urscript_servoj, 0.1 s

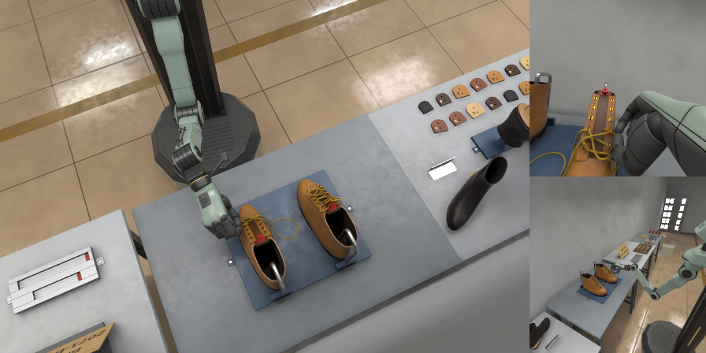R joints 2 22 111 20 -63 15, 761 83 111, 49 46 -74, 87 -17 47, 0, tips 22 47 129, 25 67 132, 8 52 90, -13 48 80. Torso joints 460. Camera 1082 100 1236, -38 8 -92, 23 97 -2
servoj([0.0433, 0.3790, 1.9323, 0.3562, -1.0925, 0.2594])
rq_move(255)
set_thumb([0.022, 0.047, 0.129])
set_index([0.025, 0.067, 0.132])
set_middle([0.008, 0.052, 0.090])
set_ring([-0.013, 0.048, 0.080])
set_torso([0.460])

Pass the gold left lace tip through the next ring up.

servoj([0.0416, 0.3780, 1.9326, 0.3555, -1.0922, 0.2594])
rq_move(254)
set_thumb([0.022, 0.048, 0.129])
set_index([0.025, 0.065, 0.131])
set_middle([0.008, 0.053, 0.089])
set_ring([-0.013, 0.049, 0.080])
